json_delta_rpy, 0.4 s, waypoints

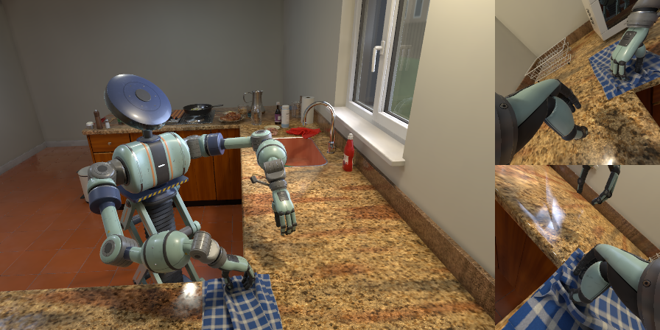R 671 -99 20, 1 1 -100, 47 88 1, 30, tips 15 24 124, 21 69 125, 4 69 125, -12 69 122. L 681 119 126, 3 -2 -100, -86 50 -3, 39, tips 15 -20 124, 21 -74 125, 4 -74 125, -12 -75 122. Camera 1242 -621 771, -64 66 -39, 73 68 -3

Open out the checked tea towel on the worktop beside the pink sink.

{"right": {"position": {"x": 0.0, "y": 0.4, "z": -1.3}, "grip": 0.17, "thumb": {"thumb_x": 0.0, "thumb_y": 8.2, "thumb_z": 0.0}, "index": {"index_x": 0.0, "index_y": -6.7, "index_z": 0.1}, "middle": {"middle_x": 0.0, "middle_y": -8.6, "middle_z": 0.1}, "ring": {"ring_x": 0.0, "ring_y": -8.6, "ring_z": 0.0}}, "left": {"position": {"x": 0.1, "y": 0.0, "z": 0.0}, "thumb": {"thumb_x": 0.1, "thumb_y": 0.4, "thumb_z": -0.2}, "index": {"index_x": 0.0, "index_y": -0.2, "index_z": 0.0}, "middle": {"middle_x": 0.0, "middle_y": 0.1, "middle_z": 0.0}, "ring": {"ring_x": 0.0, "ring_y": 0.2, "ring_z": 0.0}}}
